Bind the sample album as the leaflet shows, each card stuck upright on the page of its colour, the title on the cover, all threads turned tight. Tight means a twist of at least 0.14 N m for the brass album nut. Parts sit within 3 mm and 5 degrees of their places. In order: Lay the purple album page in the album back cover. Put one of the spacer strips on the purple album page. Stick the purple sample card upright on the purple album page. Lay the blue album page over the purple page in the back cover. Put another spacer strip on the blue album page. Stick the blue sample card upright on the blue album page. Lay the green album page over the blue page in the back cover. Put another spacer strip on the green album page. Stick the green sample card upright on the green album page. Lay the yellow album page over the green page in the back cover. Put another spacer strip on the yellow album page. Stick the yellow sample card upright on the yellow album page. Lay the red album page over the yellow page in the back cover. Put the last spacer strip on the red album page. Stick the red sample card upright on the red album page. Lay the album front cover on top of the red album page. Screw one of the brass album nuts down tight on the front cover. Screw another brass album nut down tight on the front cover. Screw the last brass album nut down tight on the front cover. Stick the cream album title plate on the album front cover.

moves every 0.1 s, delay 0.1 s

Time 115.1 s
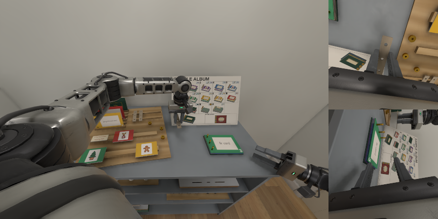C537 R594608316430519569474404499050e602556228 L522604350500600500400500495022e449543336

L548512466
L545512468500502500500
L540511471
L533509477500502499500e532504493
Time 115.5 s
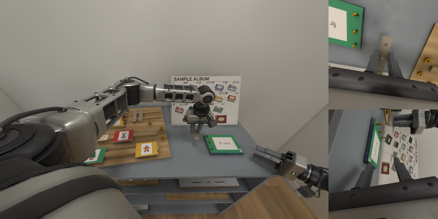C537 R594608316430519569474404499050e602555228 L538608338499600500400499498022e467547334

L526507482
L518504488
L511503492
hold
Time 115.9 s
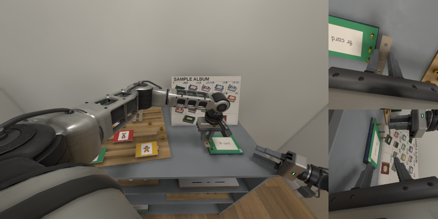C537 R594608316430519569474404499050e602556229 L547611333500600500400500499022e475548332

L501500499
L500500500500501500500
hold
hold
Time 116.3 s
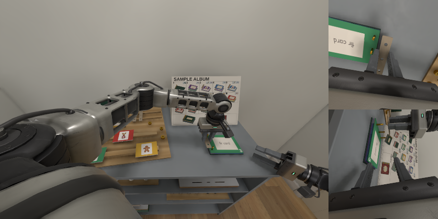C537 R594608316430519569474404499050e602556229 L547611332500600500400500500022e475548331

L502500500
L505501500
L509502500500499500500
L512503500
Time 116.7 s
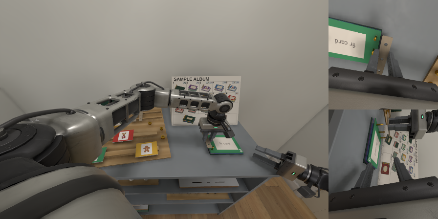C537 R594608316430519569474404499050e602556229 L549611332500600500400500499022e477548331

L514504500
L513504500
L508504500
L504504500
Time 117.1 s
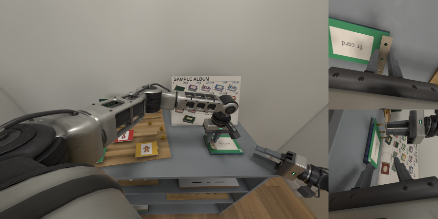C537 R594608316430519569474404499050e602556229 L554613332500600500400500499022e482549328

hold
hold
hold
L499500500
L499501500
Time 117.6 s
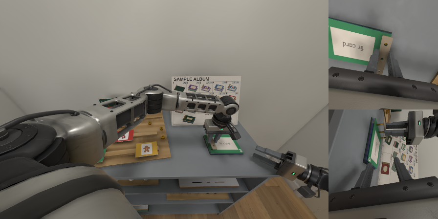C537 R594608316430519569474404499050e602556229 L554614332500600500400500499022e483550328

L499503500
L500505500
L500505500
L500506500
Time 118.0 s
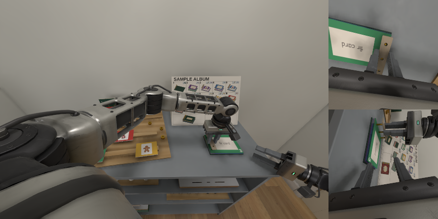C537 R594608316430519569474404499050e602556229 L554616332500600500400500499022e483550328

L500506500
L500506500
L500505500
L500506500
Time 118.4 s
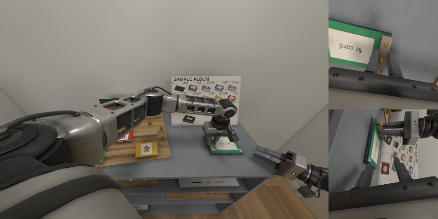C537 R594608316430519569474404499050e602556229 L554617332500600500400500499022e483551328

L500508500
L500500500
hold
hold
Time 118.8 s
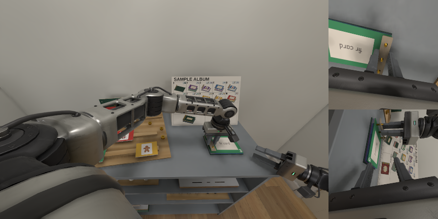C537 R594609316430519569474404499050e602556228 L554617332500600500400500499022e483551328

L500500500
hold
hold
L500501500
hold
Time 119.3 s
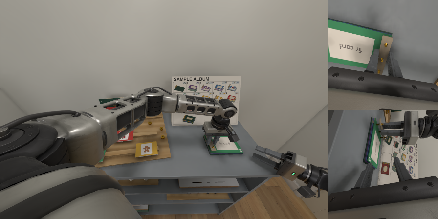C537 R594608316430519569474404499050e602556229 L554617332500600500400500499022e483552328

hold
L501500500
L500500500
L499500500
hold
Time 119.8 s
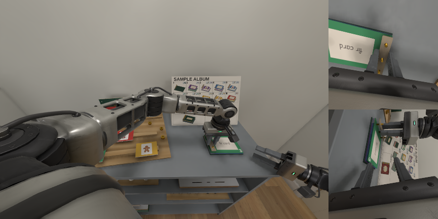C537 R594608316430519569474404499050e602556229 L554617332500600500400500499022e483552328

hold
hold
L501500501
L501500500
L501500499
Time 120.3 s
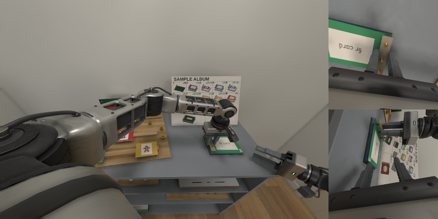C537 R594608316430519569474404499050e602556229 L554617332500600500400500499022e483552327

hold
L500500499
L499500499
hold
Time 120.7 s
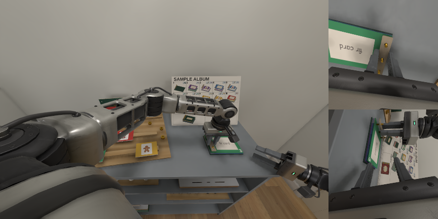C537 R594608316430519569474404499050e602556229 L554617332500600500400500499022e483552328

hold
L499500501
L500500501
hold
hold
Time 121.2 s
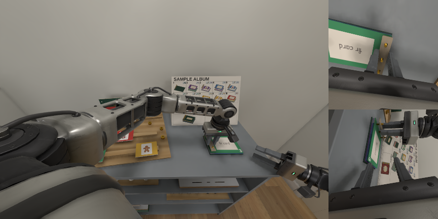C537 R594608316430519569474404499050e602556229 L554617332500600500400500499022e483552328

hold
L500501500
L500504500
L500505500
L500506500
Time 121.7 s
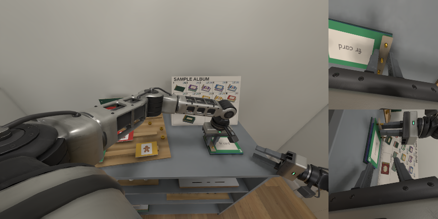C537 R594608316430519569474404499050e602556229 L554619332500600500400500499022e483552327

L500505500
L500505500
L500504500
hold
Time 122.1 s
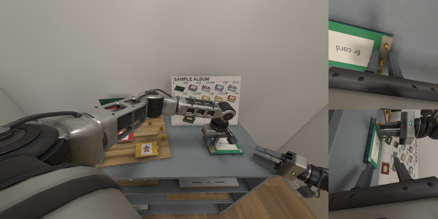C537 R594608316430519569474404499050e602556229 L554621332500600500400500499022e483553327

hold
hold
L500500500500500500510
hold
hold
